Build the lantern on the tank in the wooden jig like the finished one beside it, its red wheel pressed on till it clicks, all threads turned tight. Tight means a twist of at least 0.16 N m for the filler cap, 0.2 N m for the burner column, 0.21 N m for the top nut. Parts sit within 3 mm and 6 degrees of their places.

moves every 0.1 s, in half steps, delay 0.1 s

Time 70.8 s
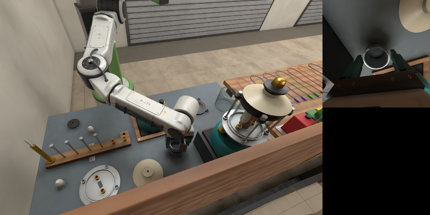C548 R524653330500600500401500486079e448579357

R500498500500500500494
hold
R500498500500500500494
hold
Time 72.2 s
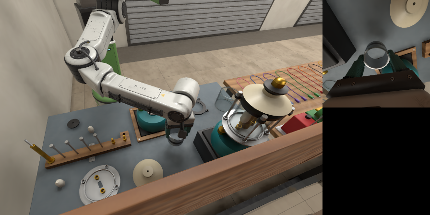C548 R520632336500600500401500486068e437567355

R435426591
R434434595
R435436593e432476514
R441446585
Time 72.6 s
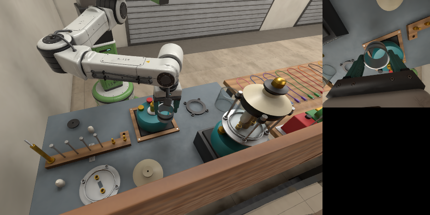C548 R507616355500600499401500486068e422560358

R449462571
R464500554
R477536536
R490564517
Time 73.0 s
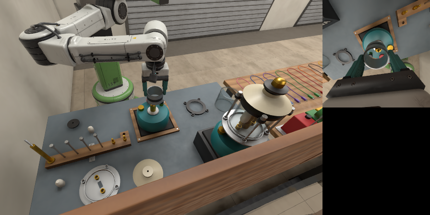C548 R498611367500600499401500486068e416559360

R497572505
R500558500
R500536500
R500516500
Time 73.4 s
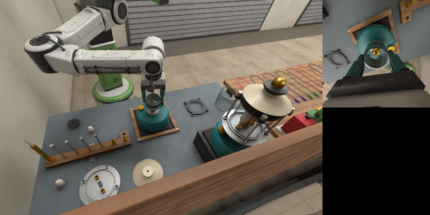C548 R496625369500600500401500486068e414567361

hold
hold
hold
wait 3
R499512502
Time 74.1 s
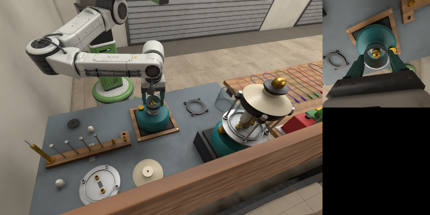C548 R496626369500600500401500486068e414567361

R499522502
R500526500
R498524499
R498522499
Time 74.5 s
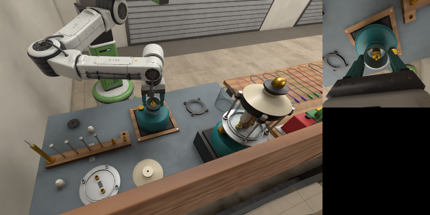C548 R496631369500600500401500486068e414570361

R500518500
R500510500
hold
hold
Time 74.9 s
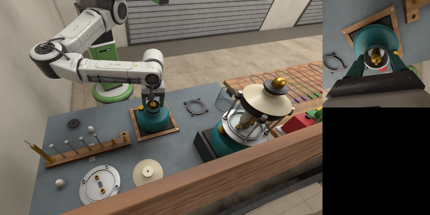C548 R496634369500600500401500486068e414571362

R500502500500500500512
hold
hold
hold
hold
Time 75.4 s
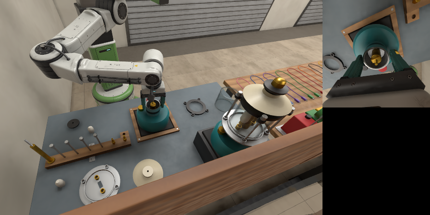C548 R496634369500600500401500486080e414572362

hold
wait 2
R499484502
R500468500500502500503
R495452491500504500500e496478498
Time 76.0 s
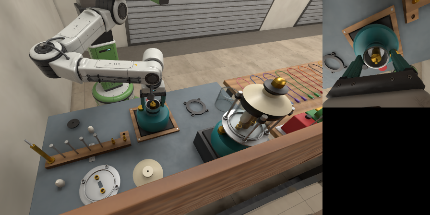C548 R496631369500600500401500487080e414570361

R487448481500508500500e486476502
R471466458500516500500e471484511
R460492435500524500500
R446514411500534500500
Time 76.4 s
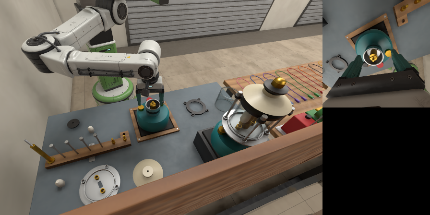C548 R491624361500600500400500498083e409567363

R439524399500540500500
R434528394500540500500
R434528394497540501500
R434528394497542501500
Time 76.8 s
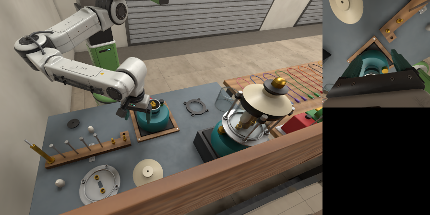C548 R478630339500600500404500526083e401568368

R434526394498542499500
R435526393500540500500
R435526393500540500500
R437526394497542501500
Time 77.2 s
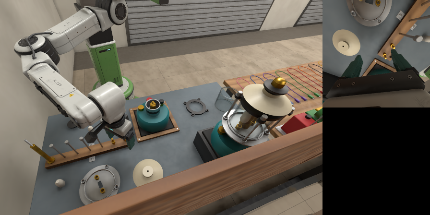C548 R464636317500600501416499554083e400571368

R436526395497542501500
R439528399497538501500
R446532408498534499500
R461542431498526499500
